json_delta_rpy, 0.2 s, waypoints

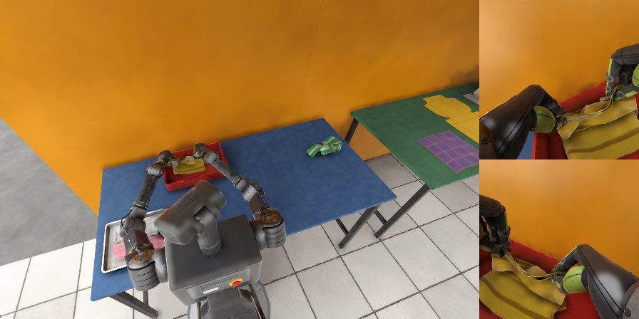R 726 -29 892, 40 29 -87, 91 -1 41, 0, tips 16 39 124, 22 52 126, 7 50 126, -12 43 120, -28 49 109. L 727 106 896, 39 -35 -85, -91 2 -42, 0, tips 15 -38 125, 22 -50 126, 4 -52 127, -12 -47 122, -28 -49 109. Base. Camera -270 -13 1909, 64 -19 -74, -30 -95 -2

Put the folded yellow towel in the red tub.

{"right": {"position": {"x": -14.5, "y": -0.6, "z": -17.5}, "rotation": {"roll": -0.2, "pitch": 2.5, "yaw": -0.5}, "thumb": {"thumb_x": 3.5, "thumb_y": 36.2, "thumb_z": -19.3}, "index": {"index_x": -4.3, "index_y": -23.3, "index_z": -11.1}, "middle": {"middle_x": -1.5, "middle_y": -10.9, "middle_z": -6.1}, "ring": {"ring_x": 0.5, "ring_y": -0.9, "ring_z": -0.6}, "little": {"little_x": 0.1, "little_y": -0.1, "little_z": 0.0}}, "left": {"position": {"x": -13.6, "y": 0.4, "z": -18.6}, "rotation": {"roll": -0.2, "pitch": 2.5, "yaw": -0.5}, "thumb": {"thumb_x": 2.1, "thumb_y": -21.6, "thumb_z": -8.2}, "index": {"index_x": -1.9, "index_y": 10.5, "index_z": -4.5}, "middle": {"middle_x": -0.1, "middle_y": 8.4, "middle_z": -4.4}, "ring": {"ring_x": 0.0, "ring_y": 0.2, "ring_z": -0.1}, "little": {"little_x": 0.1, "little_y": 0.0, "little_z": 0.0}}}
